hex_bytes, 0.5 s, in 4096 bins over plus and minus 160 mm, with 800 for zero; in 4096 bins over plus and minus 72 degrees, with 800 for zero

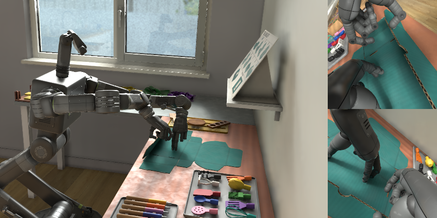R 12 669 1577, 1 100 0, 96 -1 -27, 26, tips 19 19 106, 16 75 108, 6 43 74, -10 40 66, -21 39 60. L 95 715 1655, 0 100 -2, 16 2 99, 95, tips 16 7 124, 24 -102 125, 8 -103 124, -10 -40 66, -21 -39 60. Base. Camera 731, 1 30 95, 100 -4 0

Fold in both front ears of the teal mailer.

69D6AD6B1800800800BC37DA7F68078008008008008008008008008008008008008548C73D17FC8017520827EE8277F68008008007F08028018008008008008008007FC801800
